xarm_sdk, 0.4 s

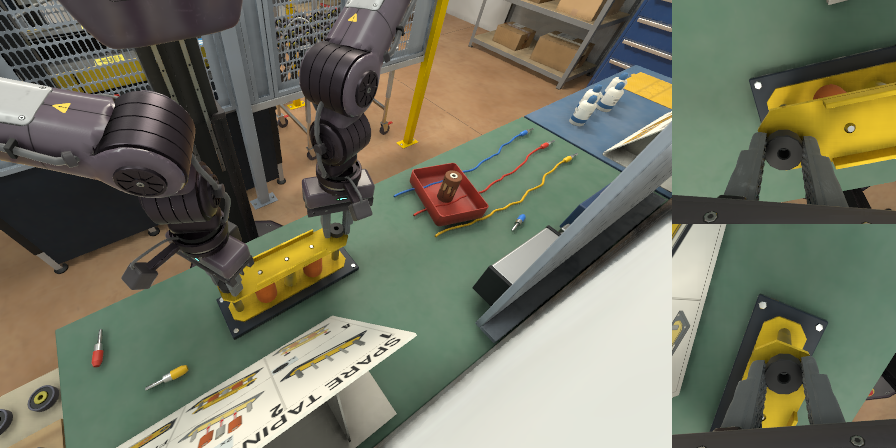R 461 -103 117, 0 0 -100, -89 -45 0, 27. L 461 111 118, 0 0 -100, -31 -95 0, 27. Base. Camera 760 -99 581, -52 36 -78, 54 84 3
right.set_servo_cartesian([460.8, -103.5, 117.3, -179.8, 0.0, -63.0])
right.set_gripper_position(207)
left.set_servo_cartesian([461.3, 110.6, 117.8, -179.9, 0.0, -17.9])
left.set_gripper_position(207)
base.move(0.0, 0.0, 0.0)

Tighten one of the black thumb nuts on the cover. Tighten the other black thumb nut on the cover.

right.set_servo_cartesian([460.0, -103.4, 116.6, -179.9, 0.0, -117.9])
right.set_gripper_position(115)
left.set_servo_cartesian([460.5, 111.2, 117.0, -180.0, 0.0, -72.8])
left.set_gripper_position(115)
